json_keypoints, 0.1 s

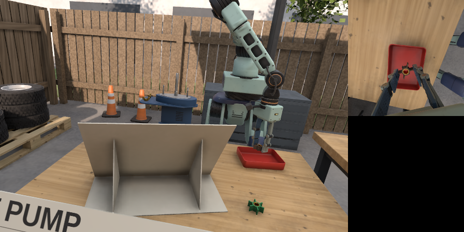R 373 65 81, 0 1 -100, -87 -50 0, 46. Base. Camera 1276 -177 479, -93 -14 -33, -17 98 7
{"arm": {"points": [372.4, 63.9, 201.4, 401.2, 81.3, 81.6, 343.8, 48.1, 81.3]}, "base": [0.0, 0.0, 0.000]}

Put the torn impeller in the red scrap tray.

{"arm": {"points": [372.5, 68.8, 173.4, 397.0, 83.7, 53.6, 348.8, 55.7, 53.2]}, "base": [0.2, -0.1, 0.000]}
